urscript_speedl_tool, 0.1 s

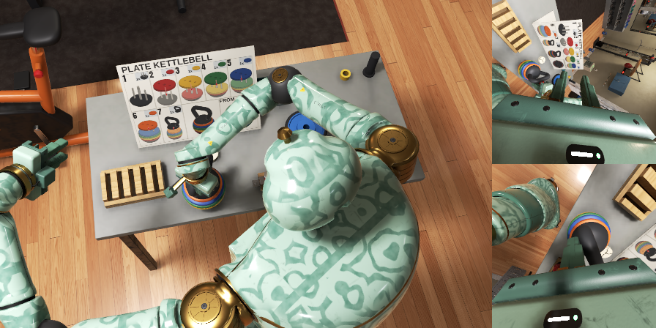R -134 1279 480, 1 100 -1, -83 1 56, 0. L -413 960 454, 32 57 76, 22 -82 52, 26. Base. Camera 1462, 0 92 40, 100 0 0

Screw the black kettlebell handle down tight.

speedl(in_tool([-0.061, 0.026, -0.112, 0.01, -0.01, -0.34]), a=5) # right
rq_move(255) # right
speedl(in_tool([0.000, 0.000, 0.000, 0.00, 0.00, 0.00]), a=5) # left
rq_move(194) # left
set_base([0.000, 0.000, 0.00])
